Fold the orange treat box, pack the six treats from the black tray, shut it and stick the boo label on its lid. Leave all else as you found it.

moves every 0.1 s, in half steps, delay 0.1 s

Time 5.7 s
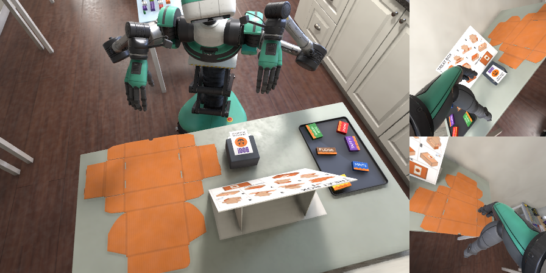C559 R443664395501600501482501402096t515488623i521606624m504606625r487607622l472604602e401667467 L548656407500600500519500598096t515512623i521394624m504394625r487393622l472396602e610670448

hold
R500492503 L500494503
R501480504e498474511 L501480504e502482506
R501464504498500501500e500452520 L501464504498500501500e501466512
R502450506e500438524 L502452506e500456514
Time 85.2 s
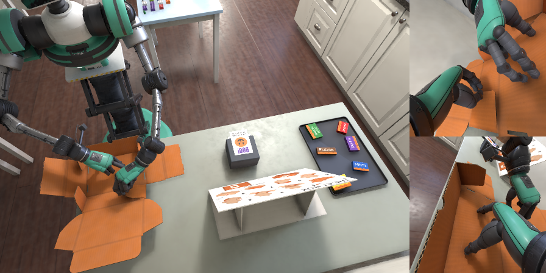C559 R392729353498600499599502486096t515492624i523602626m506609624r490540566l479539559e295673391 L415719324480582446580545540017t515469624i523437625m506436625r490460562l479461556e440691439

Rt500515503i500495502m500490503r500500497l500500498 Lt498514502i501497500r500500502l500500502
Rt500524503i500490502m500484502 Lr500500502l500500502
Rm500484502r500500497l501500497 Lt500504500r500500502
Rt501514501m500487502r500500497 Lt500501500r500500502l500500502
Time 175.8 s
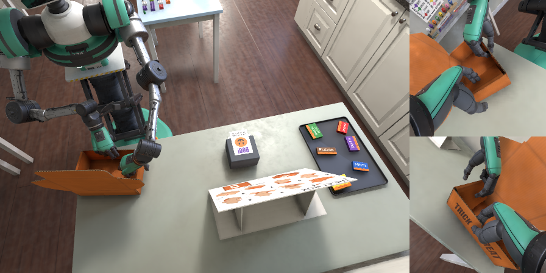C559 R397720365502600496537496407000t519543621i521556623m507551623r490543555l478542551e305690402 L425713344503600500600497499059t515490625i523416626m507415626r490460566l479461560e444665422

Li500501500m499503500
L505506497t500498500i500499500m499501500
L504508492498500501500t500496500
L503512488495500503500t500496500m500501500
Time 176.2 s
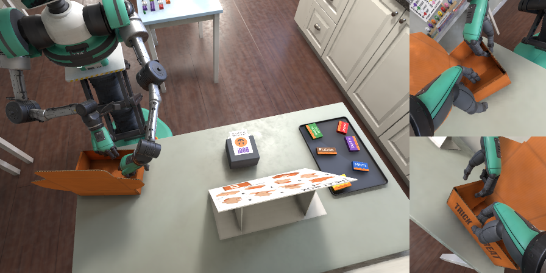C559 R397720365502600496537496407000t519543621i521556623m507551623r490543555l478542551e305690402 L425713343503600499600497499059t515488625i524415626m506414626r490460566l479461560e444665422

L505514487495500503500t500496500m500501500
L505514487494500502500t500496500m500501500
L504512485492500503500i500499500
L505512487495498503500t500496500m500501500
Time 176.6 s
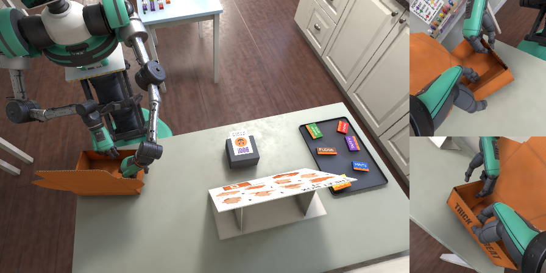C559 R397720365502600496537496407000t519543621i521556623m507551623r490543555l478542551e305690402 L425715341501600495600499498055t515484625i524414626m506414626r490460566l479461560e443665421

L506510491497498502500
Lt500496500i500499500m500501500
Lm500501500
Lt500497500
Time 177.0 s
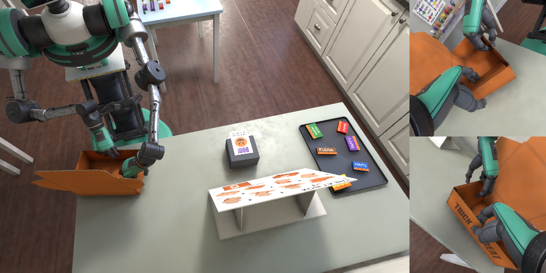C559 R397720365502600496537496407000t519543621i521556623m507551623r490543555l478542551e305690402 L426716340500600493600500499052t515479625i524411625m507413625r490460566l479461560e443665421

Lt500497500m500501500
Lt500497500
Lt499497500
Lt499497500m499500500
Lt500497500
Lt500497500
Lt500496500
hold
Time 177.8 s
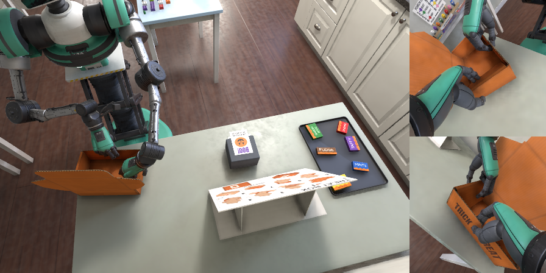C559 R397720365502600496537496407000t519543621i521556623m507551623r490543555l478542551e305690402 L426716340500600493600500499047t515473625i524411625m506412625r490460566l479461560e443665421

Lt500496500
Lt500496500
hold
Lt500497500
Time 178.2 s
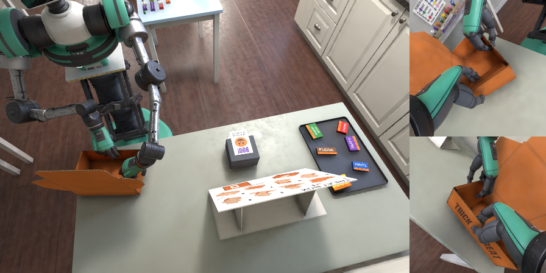C559 R397720365502600496537496407000t519543621i521556623m507551623r490543555l478542551e305690402 L426716340500600493600500499043t515469625i524411625m506412625r490460566l479461560e443665421

Lt500496500
hold
Lt500496500
Lt500496500
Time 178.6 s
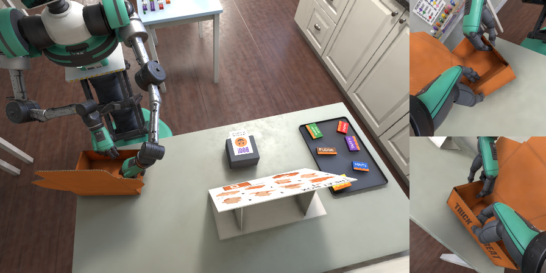C559 R397720365502600496537496407000t519543621i521556623m507551623r490543555l478542551e305690402 L426716340500600493600500499038t515465625i524411625m506412625r490460566l479461560e443665421

Lt500496500
Lt500496500
L503504498502500499500t500494497i500504500m500504499r500500499l500500499
L504504499502500496500r500500498l500500498
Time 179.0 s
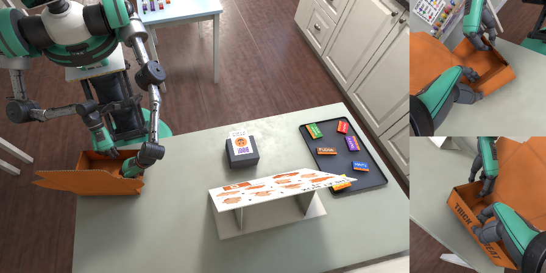C559 R397720365502600496537496407000t519543621i521556623m507551623r490543555l478542551e305690402 L426716340500600493600500499035t515461625i524411625m506412625r490460566l479461560e443665421

L508506501503500493500t500493497i499507500m500507499
L511506502503500493500m500506500r500499498
L508506501503500493500t501495499l500500499
L506510501i500504500
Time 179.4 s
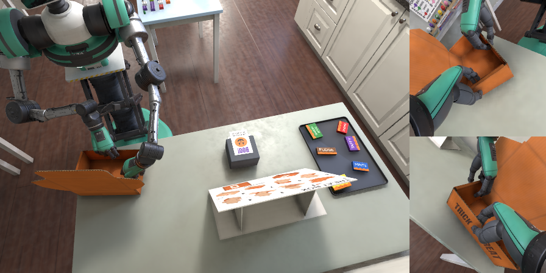C559 R397720365502600496537496407000t519543621i521556623m507551623r490543555l478542551e305690402 L427717341505600495600495499026t515457623i523415625m506415625r490459564l479461558e443665421

L504516499t501499500
L504520499t501498500
L503518498t501499500
L504518499
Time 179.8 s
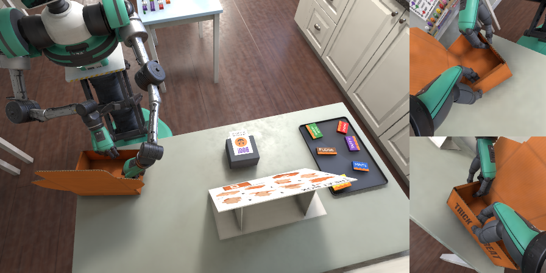C559 R397720365502600496537496407000t519543621i521556623m507551623r490543555l478542551e305690402 L427718341505600494600495499025t516456623i523417625m506417625r490459562l478461557e443665421

Lt500497499i500502500m500502500
Lt500496499i500503500m500503500l501499499
Lt500495498r499500500
Rt501527485m498486492 L506518498t500494498i500504500m500504500
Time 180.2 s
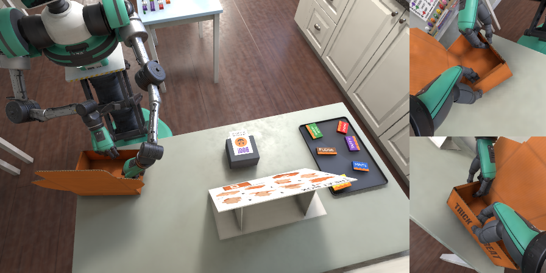C559 R397720365502600496537496407000t519543621i521556623m507551623r490543555l478542551e305690402 L427718341505600493600495499023t516456623i523417625m506418625r490459562l479460556e443665421

L507522500t500492498i500504500m500504500
R500528503t500515493i500492497m499492496 L509524499t500491497i500504500m500505499l500500499
R501520502t500501500i500498500m501499500 L510528497t500489496i500506499m500506499
R500514500t500498500i500499500m501501500 L512530499t501486495i499507500m500507499r501500500
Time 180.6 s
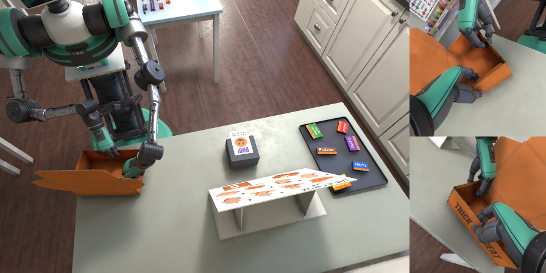C559 R397720366502600497537496407000t520544620i521558624m506552624r490543555l478542551e305690402 L427718340505600493600495498020t516455623i524420625m506421625r489458561l478460556e443665421

R502506499t499497500i500500499m501501499 Lt501485494i499507499
R503500498t499497500i500500499m501501499 Lt501483494i499506500m500506499
Rt499497500i500500499m501501499 Lt501482493i500507499m500507499r500501500l500500499
Rt498490502i500508501m500512501r500499502l500499501 Lt501482492
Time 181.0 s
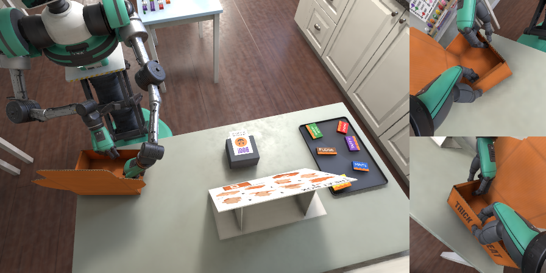C559 R397720366501600498537498407003t519540621i521561624m507555623r490543555l478542551e305689402 L428718340505600492600495498018t516454624i523421625m506422625r490458560l478460555e443665421

Rt497483503i501518501m501520501r500498506l501498505 Lt501481491i499508499m500508498
Rt497478503i502526500m501525501r500499504l501497505 Lt502479490i499509499r500501500
Rt498477502i502522500m500520501r500499507l500499504
Rt499478501i501517500m499517501l500500503 Lt502477489i499510499m500509498l501499499
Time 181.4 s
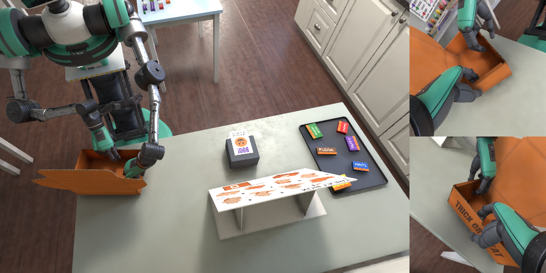C559 R397720366501600498537498407043t516522624i523582625m508578625r490541560l479540555e305689402 L428718340504600492600495498017t516454624i523422625m506422624r490458559l478460554e443665421

Rt499480500i500511501m498516500r500499506l500500503
R502488496t499485500i500508501m499512500e499492491 Lt502475488i499510499m499510498r500500499
R502456499i500505500m499507500r499500504
R503436500500498500500i500501500r500500501l501500501 Lt503473486i499512498m499511497l500500499
